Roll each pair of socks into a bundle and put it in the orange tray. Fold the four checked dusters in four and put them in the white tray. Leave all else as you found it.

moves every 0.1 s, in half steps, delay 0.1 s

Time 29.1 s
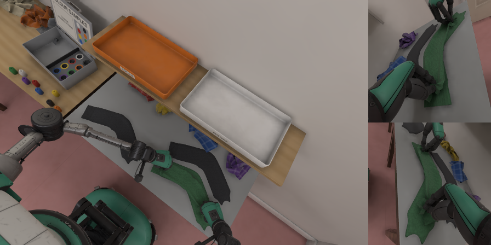C566 R550738245500600500471500596000t513547622i523549624m504556625r487555623l471557610e522682150 L504737296500600500400500507000t516461623i525446626m504446625r487445623l470444610e399677320

R500498497t501477502i499518501m501514500r501511499l501510499 L497498500t500520501i497483498m501486499r501491499l502491499
R499498496t500492500i499508500m500507500l501506499 L496498501t500508500i498494499m500493499r501496499l501496499
Lt500501500i500499500
R500498497l501502500 L498498501
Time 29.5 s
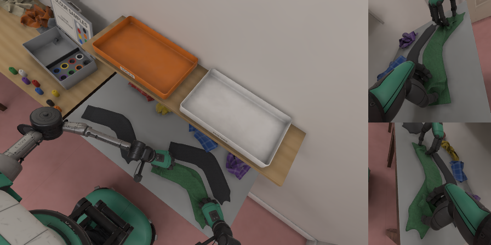C566 R551737245500600500471500596040t515518624i521573626m504574625r487574622l472575609e522682149 L503737296500600500400500507041t515482624i520425625m504426625r488426622l472425609e398676320

L498498501
hold
hold
R502484499 L498484501
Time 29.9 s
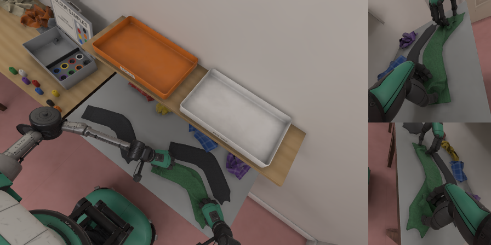C566 R551737244500600500471500596040t515519624i521574626m504575625r487575622l473577609e522682149 L503737296500600500400500507040t515481624i521425625m504425625r488425621l472424609e398675320

R504468502 L500472503
R515466514 L508470511
R527472525 L515476521
R540482536 L522486531
